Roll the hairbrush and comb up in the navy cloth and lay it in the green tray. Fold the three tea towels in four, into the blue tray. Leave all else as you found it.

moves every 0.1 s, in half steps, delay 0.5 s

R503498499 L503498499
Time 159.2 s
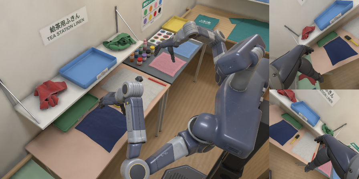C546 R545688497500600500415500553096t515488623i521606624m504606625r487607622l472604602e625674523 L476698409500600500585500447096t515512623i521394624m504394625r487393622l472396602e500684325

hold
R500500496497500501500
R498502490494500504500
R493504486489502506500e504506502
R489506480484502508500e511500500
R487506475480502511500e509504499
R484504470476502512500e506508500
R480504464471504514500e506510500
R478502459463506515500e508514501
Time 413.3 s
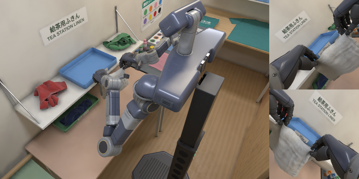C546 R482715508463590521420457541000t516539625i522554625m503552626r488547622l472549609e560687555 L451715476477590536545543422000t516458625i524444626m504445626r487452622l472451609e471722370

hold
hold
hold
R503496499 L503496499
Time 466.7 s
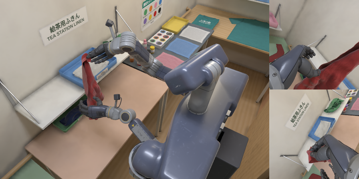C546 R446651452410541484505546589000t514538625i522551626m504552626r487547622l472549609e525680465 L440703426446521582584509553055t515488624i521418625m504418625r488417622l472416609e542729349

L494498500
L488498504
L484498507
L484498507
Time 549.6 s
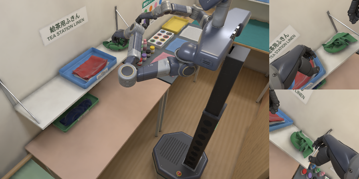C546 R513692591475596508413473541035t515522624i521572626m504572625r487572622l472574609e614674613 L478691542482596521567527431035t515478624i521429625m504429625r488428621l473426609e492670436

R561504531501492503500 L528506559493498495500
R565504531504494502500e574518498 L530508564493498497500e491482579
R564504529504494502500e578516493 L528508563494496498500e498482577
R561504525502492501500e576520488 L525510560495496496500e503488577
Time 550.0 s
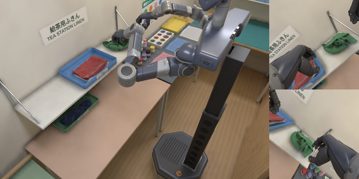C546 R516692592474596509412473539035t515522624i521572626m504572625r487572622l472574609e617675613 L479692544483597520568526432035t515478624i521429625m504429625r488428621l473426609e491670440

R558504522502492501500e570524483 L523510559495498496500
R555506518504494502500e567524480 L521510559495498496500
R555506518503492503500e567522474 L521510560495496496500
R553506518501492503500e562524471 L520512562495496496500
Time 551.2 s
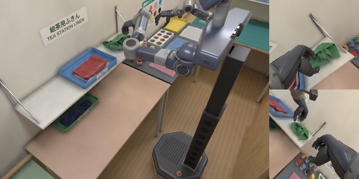C546 R552696607468594508408467522035t515522624i521572626m504572625r487572622l472574609e662691600 L494700586493600506574509434035t515478624i521429625m504429625r488428621l473426609e499665489

R527510503500492500500 L505534530499500497500
R518508499500494500500e511504489 L503528519499500497500
R510504498e506498496 L501520509
R506502496501498498500 L501510503
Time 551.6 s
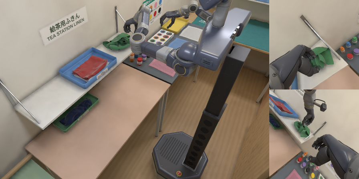C546 R562699610466594506407465515035t515522624i521572626m504572625r487572622l472574609e670697592 L497706601498600501576502435035t515478624i521429625m504429625r488428621l473426609e508665502

R503500497
hold
hold
hold
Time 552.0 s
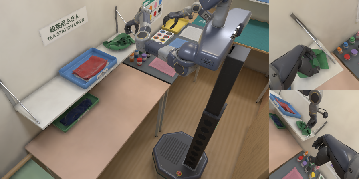C546 R565701611466594504407465512035t515522624i521572626m504572625r487572622l472574609e672699588 L498712605500600500576500435035t515478624i521429625m504429625r488428621l473426609e514668508

hold
R500498496
L500496496
R500498494
hold
R500498496
hold
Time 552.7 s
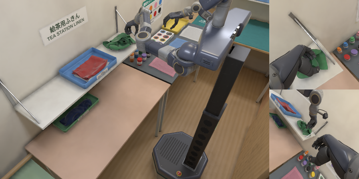C546 R565701611466594504407466511035t515522624i521572626m504572625r487572622l472574609e672699588 L498712605500600500576500435035t515478624i521429625m504429625r488428621l473426609e514668508

L501502498
L501508503
L504516506
L504522510
L501528509501498498500
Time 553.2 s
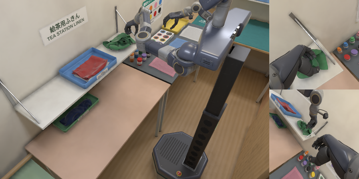C546 R565701611466594504407466511035t515522624i521572626m504572625r487572622l472574609e672699588 L498712605500600500576500435035t515478624i521429625m504429625r488428621l473426609e514668508

L500532504
L497532501
L498532499
L498532495
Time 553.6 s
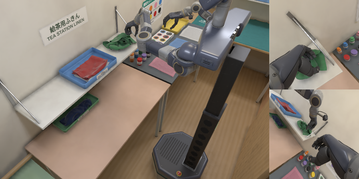C546 R565701611466594504407466511035t515522624i521572626m504572625r487572622l472574609e672699588 L498715607500600500576500435035t515478624i521429625m504429625r488428621l473426609e516669510

L500528496
R502498496 L500522496
L502516496
L500508494
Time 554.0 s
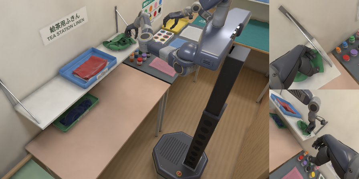C546 R565701611466594504407466511035t515522624i521572626m504572625r487572622l472574609e672699588 L497723609501600500577499436035t515478624i521429625m504429625r488428621l473426609e518673512

L500502494
hold
hold
hold
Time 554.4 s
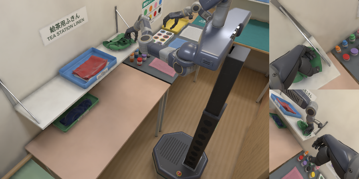C546 R565701611466594504407466511035t515522624i521572626m504572625r487572622l472574609e672699588 L497729609501600500577499436035t515478624i521429625m504429625r488428621l473426609e519676512

L502500496
L502502496
L502502496
L500502496
L500502494
L500502494
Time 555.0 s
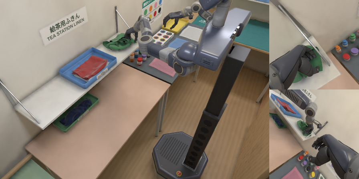C546 R565701611466594504407466511035t515522624i521572626m504572625r487572622l472574609e672699588 L497729609501600500577500436035t515478624i521429625m504429625r488428621l473426609e518676511

L500504496
L502504496l500500499
Lt500499500
hold
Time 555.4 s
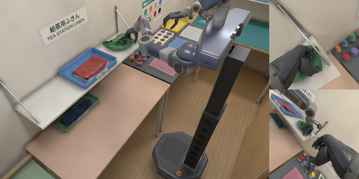C546 R565701611466594504407466511035t515522624i521572626m504572625r487572622l472574609e672699588 L497729609501600500577500436034t515478624i521429625m504429625r488428621l473426609e518676511

Li500500501
Ll500500501
hold
hold
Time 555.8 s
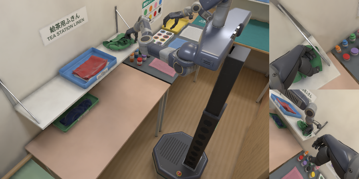C546 R565701611466594504407466511035t515522624i521572626m504572625r487572622l472574609e672699588 L497730609500600500577500436034t515478624i521429625m504429625r488428621l473426609e519677512

L500506496
L502508496497500503500
L503508497494502504500i500499500
L503508497491502505500
L503510497491500505500i500498500
hold
L502508494t500500501
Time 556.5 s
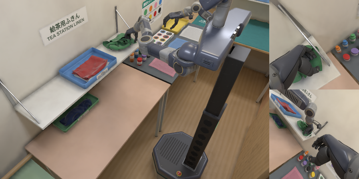C546 R565701611466594504407466511035t515522624i521572626m504572625r487572622l472574609e672699588 L497729609499600500577501436033t515478624i521430625m504429625r488428621l473426610e519676512

hold
Li501498501
Lt500501500
L500506496
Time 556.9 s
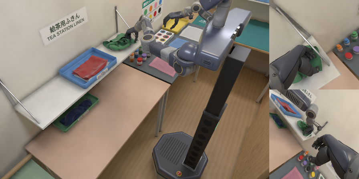C546 R566701611466594505407466511035t515522624i521572626m504572625r487572622l472574609e672699588 L497730609495600496577501436033t515477624i521429625m504428625r488428621l472426610e522676514

Lt499502500
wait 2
Lt500494500i500504500m500505500r500504500l500504500
Li500505500
Lt500494500i500505500m500505500r500504500l500504500
Lt501494500i500505500m500505500r500504500l500505500
Lt501494500i500505500m500505500r499504500l500505500
Lt501494500i500505500m500505500r499504500l500506500
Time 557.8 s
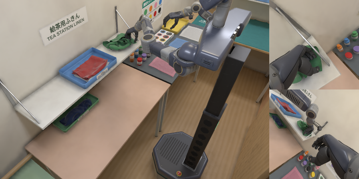C546 R565701611466594504407466511035t515522624i521572626m504572625r487572622l472574609e672699588 L497729609496600496577501436032t515477625i521430625m504430625r488429621l472427610e522676514

L502506494t500494500i500505500m500505500r500504500l500506500
Lt500494500i500505500m500505500r500504500l500506500
Lt500494500i500506500m500506500r500504500l500506500
L502504494t500493500i500506500m500506500r500504500l500506500
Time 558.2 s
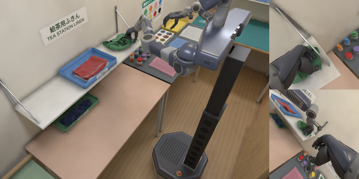C546 R565701611466594504407466511035t515522624i521572626m504572625r487572622l472574609e672699588 L497729609496600496576501436020t515471625i521435625m504436625r488434621l472433610e522676514

Lt500493500i500506500m500506500r500504500l500506500
L502506494t501491499i500507499m500506499r500504500l501506499
Lt501496498i500508498m500507499r500505500l501506499
Lt501490497i500507498m501504499r500508500
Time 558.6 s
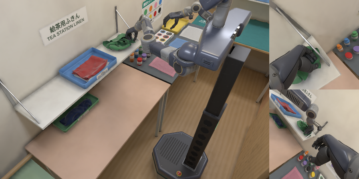C546 R565701611466594504407466511035t515522624i521572626m504572625r487572622l472574609e672699588 L497729609496600496576500436008t515464625i521441626m504442626r487439621l472440610e522675514

L500506494t502479492i499512496m501506497r500509500
Lt503468487i498516493m501508495
Lt504465484i498518492
hold
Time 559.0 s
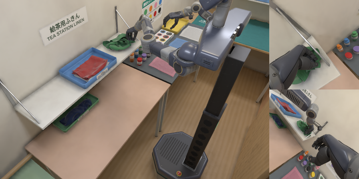C546 R565701611466594504407466511035t515522624i521572626m504572625r487572622l472574609e672699588 L497729609496600496576500436001t514462626i521444627m503447626r487444621l472448609e522675514

hold
hold
Li494516493m501511494
hold
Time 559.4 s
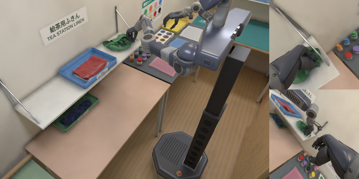C546 R565701611466594504407466511035t515522624i521572626m504572625r487572622l472574609e672699588 L497729609496600495576500436000t514461626i522447626m504447627r487453622l473451609e522675514

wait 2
L499492493501502498500
L498476490503502497500
L496454488506504496500
L496440483507506494500
L496436479507508499500
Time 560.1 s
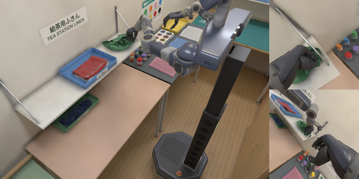C546 R566701611466594504407466511035t515522624i521572626m504572625r487572622l472574609e672699588 L497729609496600495576500436000t515461626i524447626m504446626r487453621l473451609e522675514

L497436477507510503500
L497438475509512504500e464480466
L494442474508512506500e466482462
L493442471508512506500e469482466
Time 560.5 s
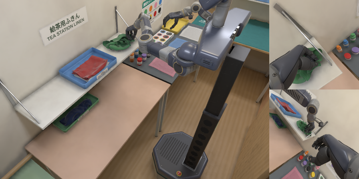C546 R565701611466594504407466511035t515522624i521572626m504572625r487572622l472574609e672699588 L497721607499600499574500433000t515461626i524447626m504446626r487453621l473451609e516673510

L493442469508512506500e470484462
L491442468508514508500e472484463
L492444466508514508500
L495444465508512506500
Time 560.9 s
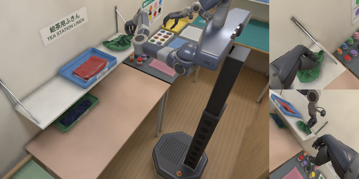C546 R565701611466594504407466511035t515522624i521572626m504572625r487572622l472574609e672699588 L495707603496600505568507427000t515461626i524447626m504446626r487454621l473451609e508669502

L495444465508510506500
L495444465508510508500
L495446465507510509500e483482463
L496446462507510509500e484482461
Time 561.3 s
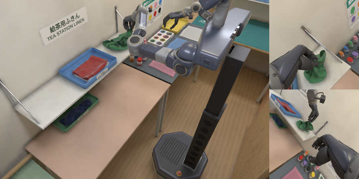C546 R565701611466594504407466511035t515522624i521572626m504572625r487572622l472574609e672699588 L493693596491599513559516421000t515461626i524446626m504446626r487454621l473451609e501666493

L499446461508510508500e486486462
L499448461508510508500e486490460
L500448459510510508500e487490458
L500448457509510510500
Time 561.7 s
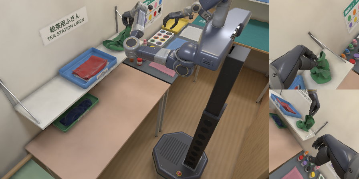C546 R565701611466594504407466511035t515522624i521572626m504572625r487572622l472574609e672699588 L492683590487597519553524418000t515461626i524446626m504446626r487454621l473451609e497663484

L500450457507510509500
L501450455508510508500
L501452455510510508500
L502454453509510510500
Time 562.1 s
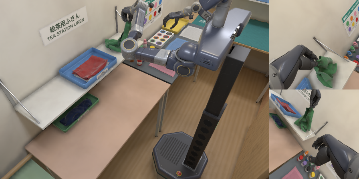C546 R565701611466594504407466511035t515522624i521572626m504572625r487572622l472574609e672699588 L491671583482595527545532416000t515461626i524446626m504446626r487454621l473451609e493660475

L503456451508510512500e495494455
L506456448510510513500e496494451
L509458447510510513500
L509460447508510512500
